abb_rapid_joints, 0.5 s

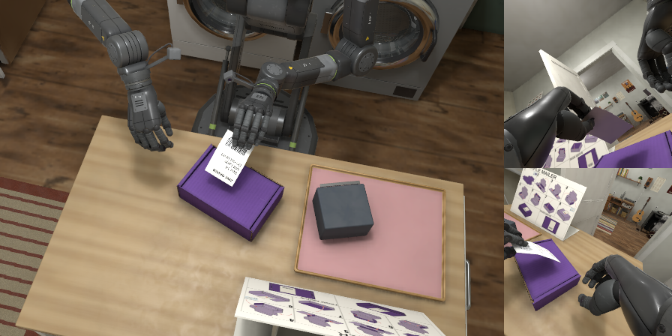R joints 66 48 -69 102 60 -51 48, 536 -127 971, 0 35 -93, 97 22 8, 20, tips 15 30 124, 21 64 125, 4 64 125, -13 65 122, -27 67 109. L joints 12 12 -42 108 -76 -41 81, 516 39 989, 92 -7 -38, -38 3 -93, 0, tips 15 -44 122, 20 -55 125, 5 -54 125, -12 -51 121, -27 -52 109. Torso joints 332. Base. Camera 1121 166 1988, -48 -7 -87, -23 97 5
T_ROB_R: MoveAbsJ [66.0,47.6,-69.3,101.9,60.2,-50.9,48.0], vmax, fine, tool0;
T_ROB_R: g_MoveTo 19.6;
T_ROB_R: Set_thumb [15.4,29.6,124.2];
T_ROB_R: Set_index [21.2,64.3,125.2];
T_ROB_R: Set_middle [3.9,64.2,125.1];
T_ROB_R: Set_ring [-12.6,64.8,121.9];
T_ROB_R: Set_little [-27.1,67.2,109.3];
T_ROB_L: MoveAbsJ [11.7,12.4,-42.4,107.9,-76.2,-40.6,81.2], vmax, fine, tool0;
T_ROB_L: g_MoveTo 0.0;
T_ROB_L: Set_thumb [15.1,-44.1,122.4];
T_ROB_L: Set_index [20.5,-54.6,124.5];
T_ROB_L: Set_middle [4.5,-54.3,124.5];
T_ROB_L: Set_ring [-12.3,-50.5,121.0];
T_ROB_L: Set_little [-27.0,-52.2,109.2];
Set_torso [331.8];
Set_base [0.0,0.0,0.0];

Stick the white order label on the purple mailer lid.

T_ROB_R: MoveAbsJ [66.2,47.2,-69.4,101.9,59.6,-51.4,48.7], vmax, fine, tool0;
T_ROB_R: g_MoveTo 20.2;
T_ROB_R: Set_thumb [15.5,28.9,124.5];
T_ROB_R: Set_index [21.2,64.4,125.2];
T_ROB_R: Set_middle [3.9,64.1,124.9];
T_ROB_L: MoveAbsJ [18.0,11.8,-46.1,97.0,-80.2,-42.4,91.0], vmax, fine, tool0;
T_ROB_L: g_MoveTo 0.2;
T_ROB_L: Set_thumb [16.1,-57.7,116.8];
T_ROB_L: Set_index [20.0,-44.8,120.6];
T_ROB_L: Set_middle [4.6,-47.9,121.6];
T_ROB_L: Set_ring [-12.3,-50.4,121.0];
T_ROB_L: Set_little [-27.1,-52.6,109.2];
Set_base [0.1,-0.1,0.0];
